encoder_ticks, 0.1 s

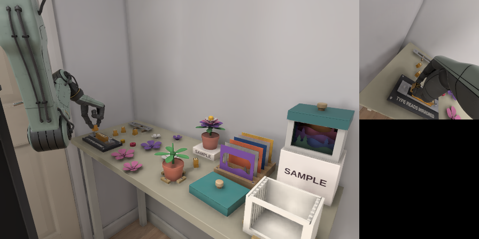R joints -100 4 113 -34 -99 56, 104 467 85, 0 0 -100, 83 55 0, 4, tips 19 39 148, 22 70 151, 8 54 75, -13 51 67. Torso joints 681. Base. Camera 347 -583 419, 16 94 -30, 98 -17 -1
910,2095,3335,1662,925,2682,4,19,39,148,22,70,151,8,54,75,-13,51,67,681,0,0,2048

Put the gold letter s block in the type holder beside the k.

911,2093,3326,1663,934,2690,0,21,54,143,24,55,145,8,54,75,-13,51,67,681,0,0,2048
